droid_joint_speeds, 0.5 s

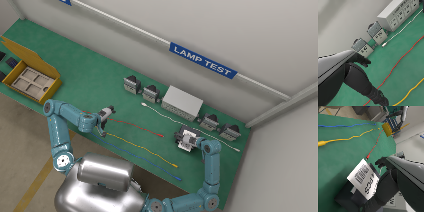R joints 76 53 -32 100 99 -90 -59, 570 -258 73, 24 2 -97, -7 100 0, 96, tips 15 -33 110, 21 126 111, 4 126 112. L joints 103 51 -45 144 80 -115 80, 448 201 147, -3 0 -100, -100 0 3, 96, tips 15 12 123, 21 -106 124, 4 -106 125. Torso joints 87. Base. Camera 238 -148 1289, 34 11 -93, 45 -89 6

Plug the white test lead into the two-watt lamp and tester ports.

[-0.07, 0.01, 0.00, 0.01, -0.02, 0.05, -0.04, 0.00, 0.000, 0.000, 0.000, 0.000, -0.004, 0.003, 0.000, -0.003, 0.002, 0.00, 0.00, 0.00, 0.00, 0.00, 0.00, 0.00, 0.00, 0.000, 0.000, 0.000, 0.000, 0.000, 0.000, 0.000, 0.000, 0.000, 0.000, 0.000, 0.000, 0.000]
